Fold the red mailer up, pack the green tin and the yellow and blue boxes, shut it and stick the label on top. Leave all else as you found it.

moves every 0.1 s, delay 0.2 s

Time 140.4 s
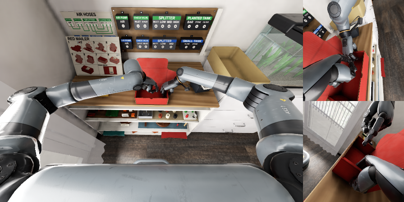C554 R527647375500600500400500507003t516538622i524558624m506559623r486561620e590566304 L490622362487599491417484446000t536423594i529390621m506460565r487462559e402566304 E500555

R501502506 L484519525500517500500
L488525521500514500500
L492534515500509500500
L497540508501504500500
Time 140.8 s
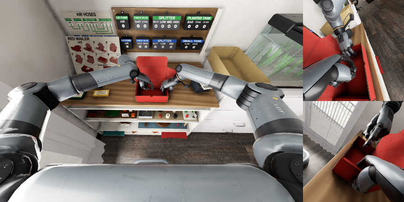C554 R527647377500600500400500506003t516538622i524558624m506559623r486560620e588567305 L483630373485599494406484469000t536423594i530390620m506460565r487462559e406566307 E500555

L499533503
L500523501
L499518500
L498517499
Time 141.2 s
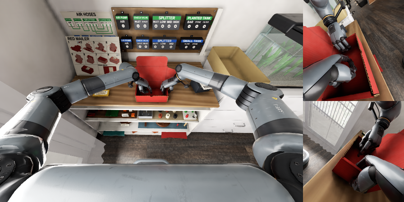C554 R527647377500600500400500506003t516538622i524558624m506559623r486560620e588567305 L482643375485599495405484472000t536423594i530390620m506460565r487462559e411572307 E500555

L497516499
L496518498499500501500
L496518498
hold
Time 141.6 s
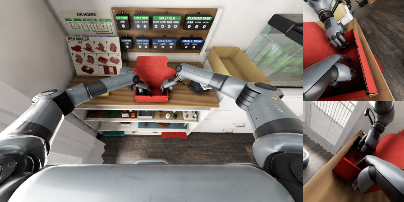C554 R527647378500600500400500507003t515538622i524558624m506559623r486560620e588567306 L482648376488599497405487472000t536423594i530389620m506460565r487462559e411574307 E500555

Li500502501
R501502500 L500515499498500506500
Rt507529486m500488494r500497499 Li500503502
hold
